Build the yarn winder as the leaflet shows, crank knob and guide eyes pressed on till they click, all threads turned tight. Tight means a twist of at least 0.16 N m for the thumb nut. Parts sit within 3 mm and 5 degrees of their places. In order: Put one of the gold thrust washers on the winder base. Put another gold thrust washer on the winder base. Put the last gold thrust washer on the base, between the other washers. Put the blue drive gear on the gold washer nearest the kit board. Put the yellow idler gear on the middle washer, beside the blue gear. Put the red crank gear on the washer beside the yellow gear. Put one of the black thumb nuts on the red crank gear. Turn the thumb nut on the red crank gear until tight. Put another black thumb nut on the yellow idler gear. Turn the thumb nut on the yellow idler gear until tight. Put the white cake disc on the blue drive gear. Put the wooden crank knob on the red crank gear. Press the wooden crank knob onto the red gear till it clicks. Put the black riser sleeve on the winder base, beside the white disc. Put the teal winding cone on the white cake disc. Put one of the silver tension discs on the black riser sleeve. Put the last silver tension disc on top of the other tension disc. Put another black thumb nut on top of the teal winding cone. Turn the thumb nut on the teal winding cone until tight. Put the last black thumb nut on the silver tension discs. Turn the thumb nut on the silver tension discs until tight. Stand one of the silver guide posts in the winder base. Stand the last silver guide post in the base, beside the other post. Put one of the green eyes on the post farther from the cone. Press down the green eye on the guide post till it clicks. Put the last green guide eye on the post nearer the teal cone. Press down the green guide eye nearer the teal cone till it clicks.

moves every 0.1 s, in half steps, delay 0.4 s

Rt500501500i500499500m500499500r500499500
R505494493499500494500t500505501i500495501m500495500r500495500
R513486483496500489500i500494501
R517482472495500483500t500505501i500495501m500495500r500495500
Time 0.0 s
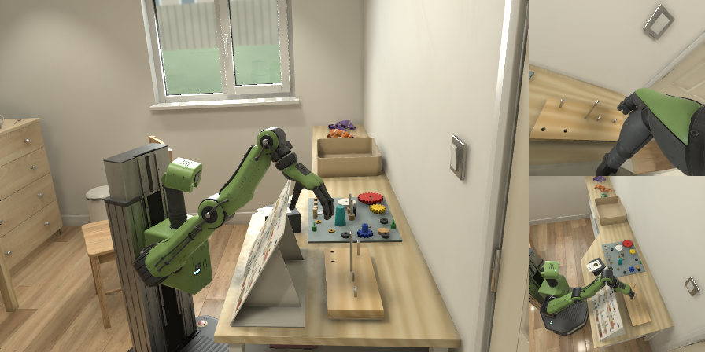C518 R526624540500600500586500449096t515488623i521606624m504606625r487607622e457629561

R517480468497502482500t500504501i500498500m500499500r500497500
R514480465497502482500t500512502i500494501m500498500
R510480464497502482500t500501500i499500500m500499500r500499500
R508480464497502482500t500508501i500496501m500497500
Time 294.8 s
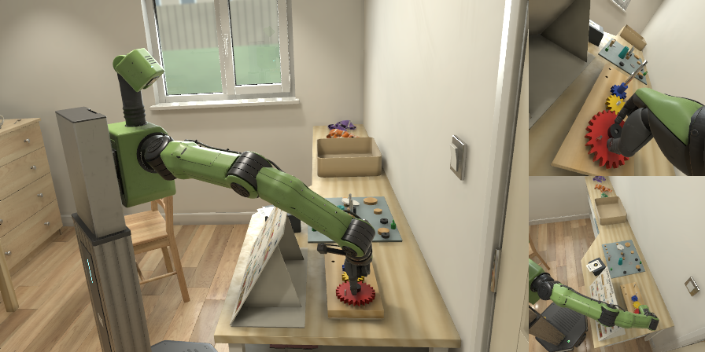C518 R551666508501600500526500597017t510526624i520571625m506545570r490542561e488583502

Rt512515498i493486496
Rt514510499i494490497
hold
Rt513509498i494491496
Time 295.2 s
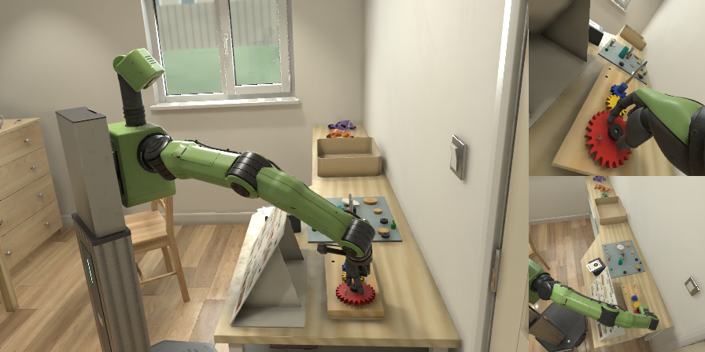C518 R551666508501600500526500597002t499535624i530560624m506545570r490542561e488583502

Rt514511497
Rt514512496i493490495
Rt514513496
Rt514514495i494488495
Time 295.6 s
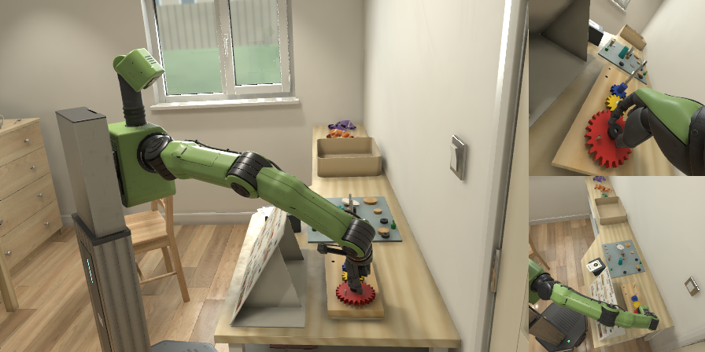C518 R551666508501600500526500597004t502534625i527561625m506545570r490542561e488583502

Rt513516495i496487496
Ri497486496
Rt505501499i497501500
Rt503498499i498503500
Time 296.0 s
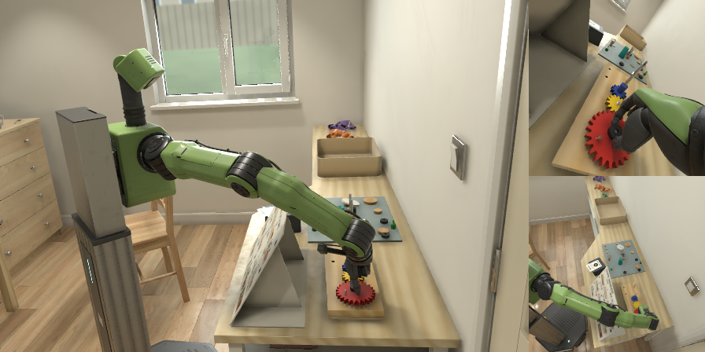C518 R551666508501600500525500597010t508530624i520565625m506545570r490542561e488583502

Rt502497500i499505500
Rt498497500i502503500
Rt491500500i508500500
Rt485504500i514495500
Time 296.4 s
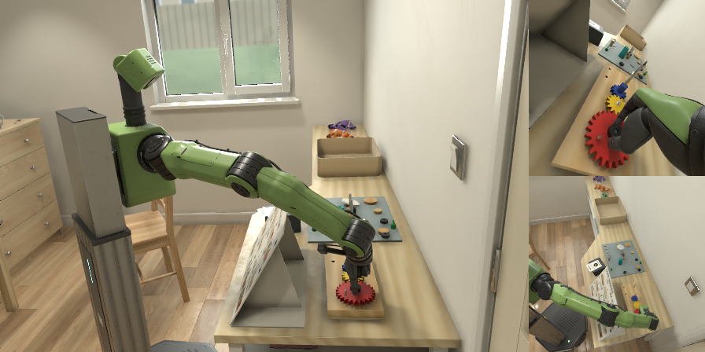C518 R551666508501600500525500597013t514528624i515567625m506545570r490542561e488583502

Rt485508500i515492500
Rt492509500i508492499
Rt502512499i499490498
Rt510514498i493487496
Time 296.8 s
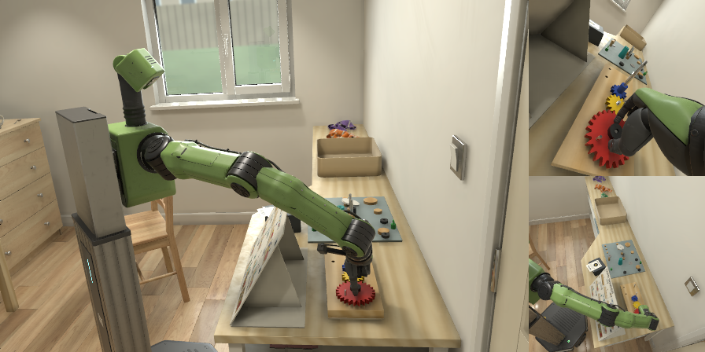C518 R551666508501600500526500597016t509526624i520570625m506545570r490542561e488583502

Rt512515498i493486496
Rt513510499i494490497
Rt513510499
hold
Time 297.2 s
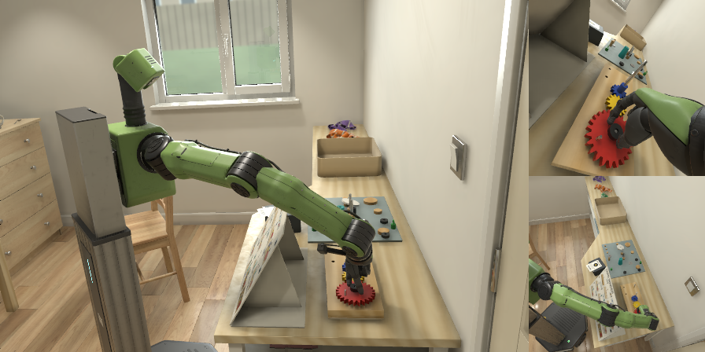C518 R551666508501600500526500597002t499535624i530560624m506545570r490542561e488583502

Rt513511498i496490496
Ri495490496
Rt513512497
hold
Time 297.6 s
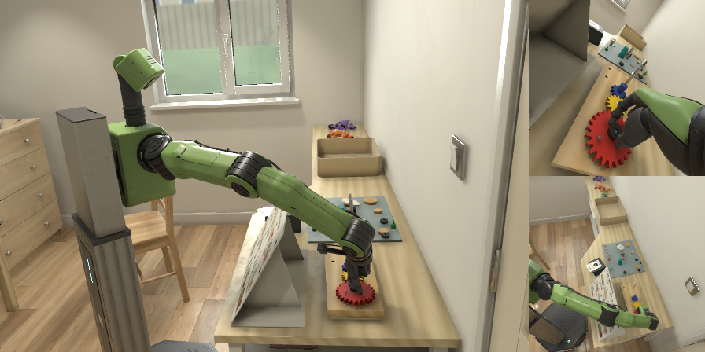C518 R551666508501600500526500597004t501534625i527561625m506545570r490542561e488583502

Rt512513497i496489496
hold
Rt500500499i501502499
Rt498498499i503504499
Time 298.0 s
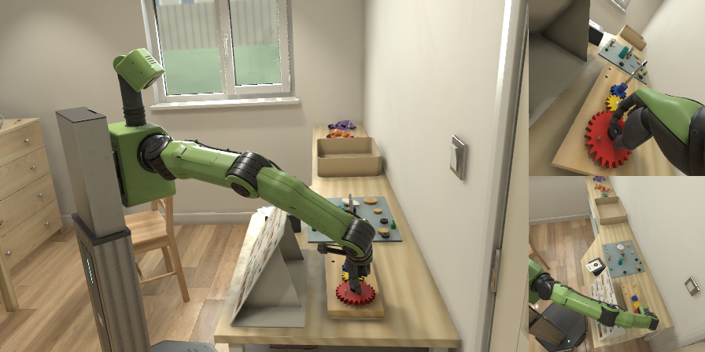C518 R551666508501600500525500597007t504532625i524563625m506545570r490542561e488583502

Rt497498499
Rt497500500i504501500
Rt495503500i505498500
Rt494505500i505496500
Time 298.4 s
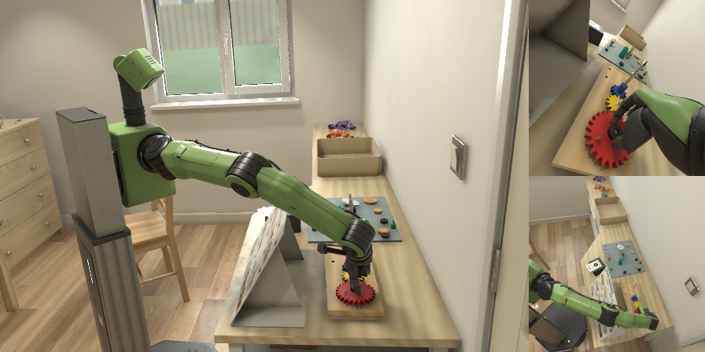C518 R551666508501600500526500597010t505530624i524565625m506545570r490542561e488583502

Rt496506500i503495500
Rt502508500i499493499
Rt509512499i494489498
Rt513514498i493486496
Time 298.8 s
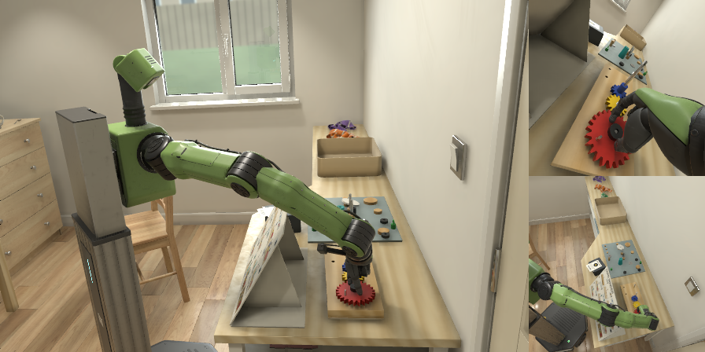C518 R551666508501600500526500597010t500530624i529566624m506545570r490542561e488583502

Rt514509499i494491497
Ri495491497
hold
Ri497491497
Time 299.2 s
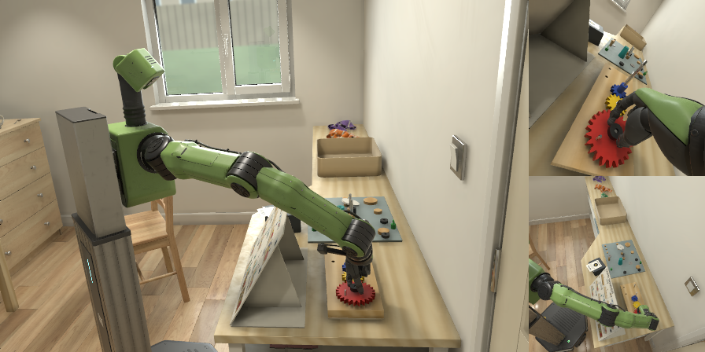C518 R551666508501600500526500597000t499537624i528559624m506545570r490542561e488583502

hold
Rt511511499i496491497
hold
hold
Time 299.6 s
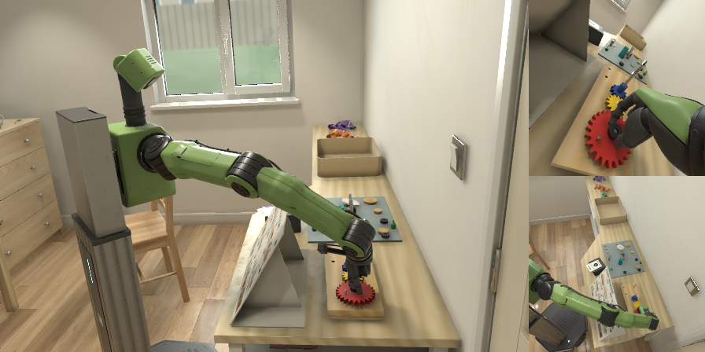C518 R551666508501600500526500597004t502534625i527560625m506545570r490542561e488583502

hold
Rt507515497i497489496
Rt502508499i501495498
Rt496501499i504502499
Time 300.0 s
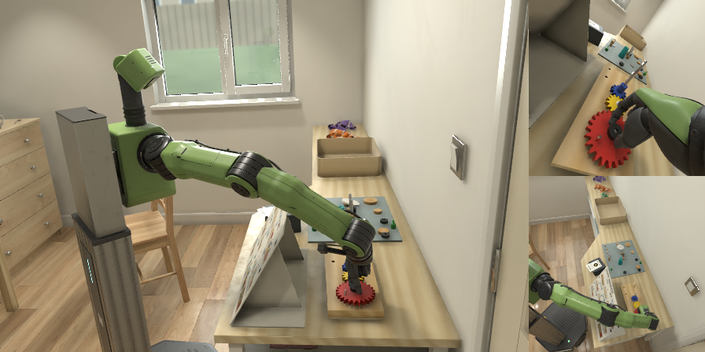C518 R551666508501600500526500597005t503533625i526561625m506545570r490542561e488583502

Rt496499499i504504500
Rt501496499i500506500
Rt507493500i493507501
Rt513493500i488507500
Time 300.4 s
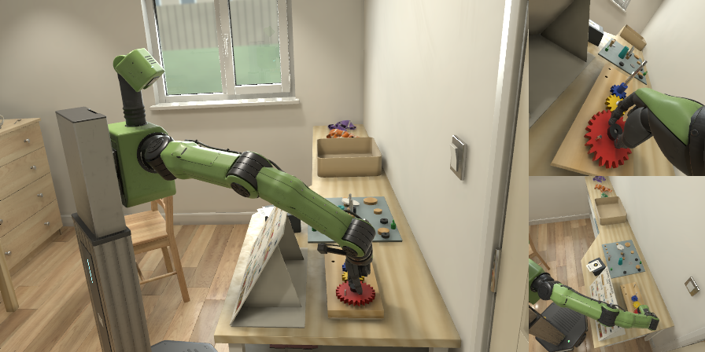C518 R551666508501600500526500597004t501534625i528561625m506545570r490542561e488583502

R500500500t513495500i488505500
Rt500501500i500499500m500500501
Rt504498501i497499501m500499504r500498504
Rt504498500m500499504
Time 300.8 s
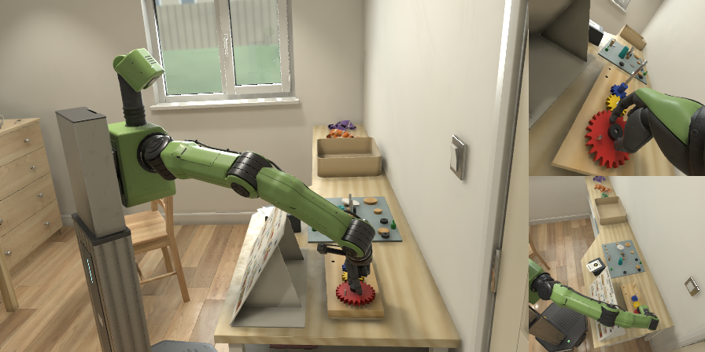C518 R551666508501600500526500597013t503529624i525568625m506545570r490542561e488583502

Rt505506500i495500500r500498504
Rt502507500i498495500
Rt500505500r500500501
Rt500499500i500495500
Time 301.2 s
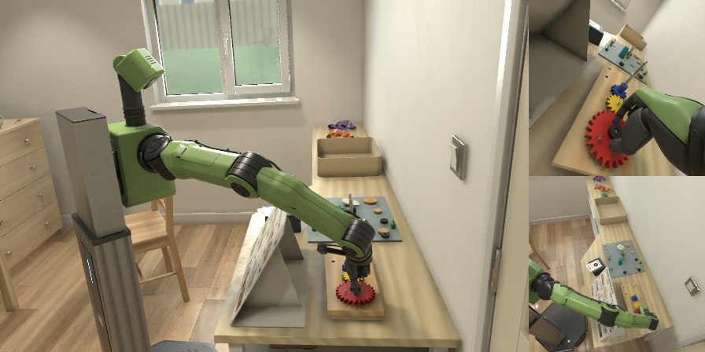C518 R551666508501600500526500597016t511526625i518570626m506544572r490541564e488583502

Rt501505499i501496499
Rt501512497i501491497m500500498r500500498
Rt502517495i502486496m500500497r500500497
Rm500500497r500500497
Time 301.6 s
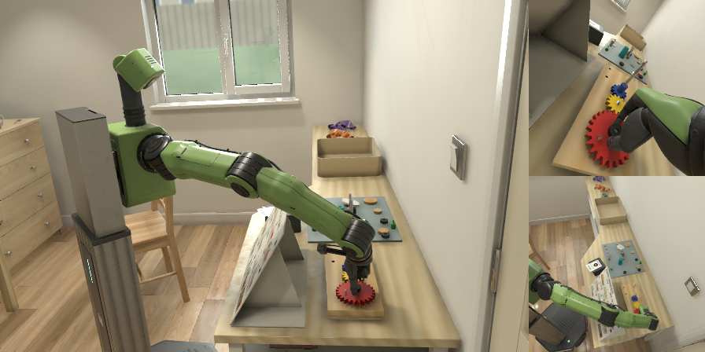C518 R551666508501600500526500597012t515528625i515567626m506544574r490540566e488583502

Rt501516495i502486496m500500497r500500497
Rm500500497r500500497
Rm500500497r500500497
hold
Rm500500497r500501497
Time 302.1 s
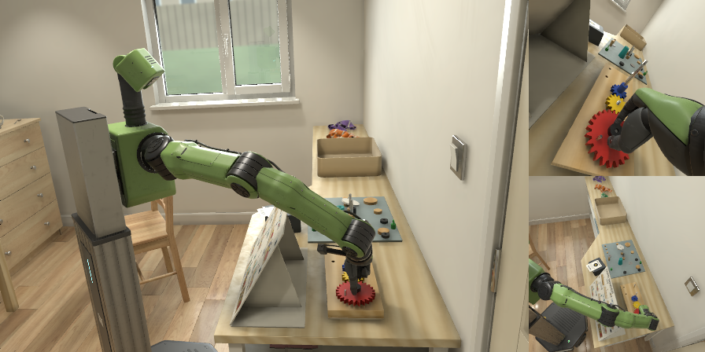C518 R551666508501600500526500597010t515530624i515567625m507544571r490540563e488583502

hold
hold
Rm500500497r500501498
hold
hold
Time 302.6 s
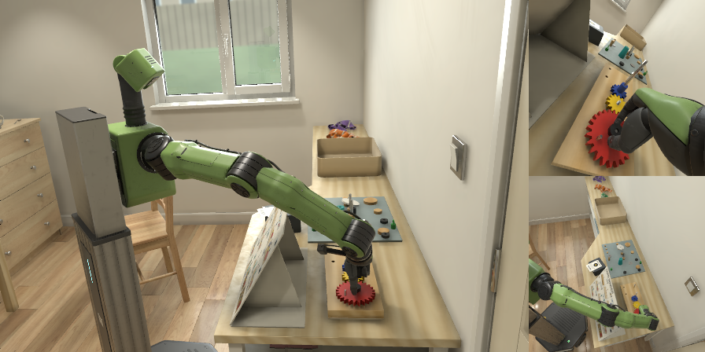C518 R551666508501600500526500597010t515530624i515567625m507544566r490541559e488583502

Rm500501499r500501499
hold
hold
hold
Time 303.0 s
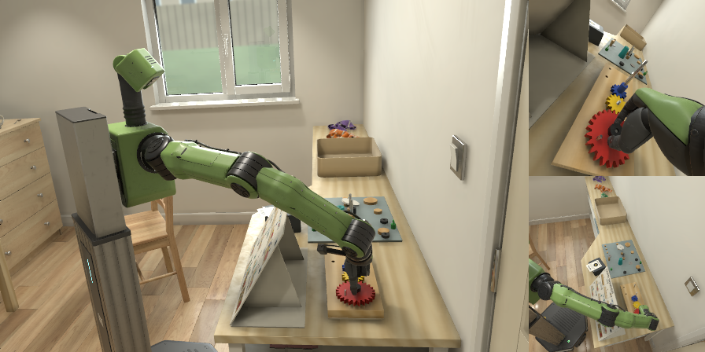C518 R551666508501600500526500597010t515530624i515567625m507544563r490542556e488583502

hold
Rt501508498i501493498m500500501r500500501
Rt500496500i500504500m500500502r500499502
Rt498496500i502505500m500500503r500499503
Rt493498500i507503500
Rt487502500i512498500m500500502r500500502
Rt485506500i513493500m500499502
Rt490508500i509492500r500500502
Rt500511500i502491499m500500502
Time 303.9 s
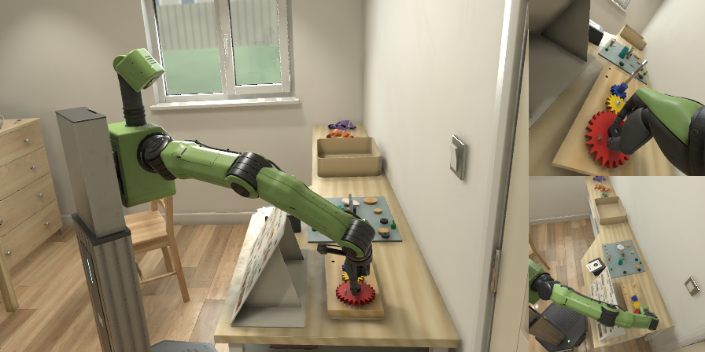C518 R551666508501600500526500597016t512527625i518571625m507545565r490542559e488583502

Rt509514499i495487497
Rt512515498i492485496
Rt514510499i494490497
Ri495491497
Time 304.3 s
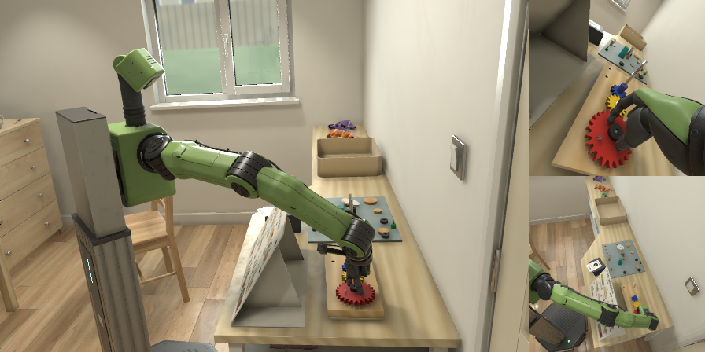C518 R551666508501600500526500597004t498534625i531562625m507544567r490542561e488583502

Rt514510498i495491496m500500501r500500501
Rt514512497i494490496
Rt514513496i493490496
Rt514514495
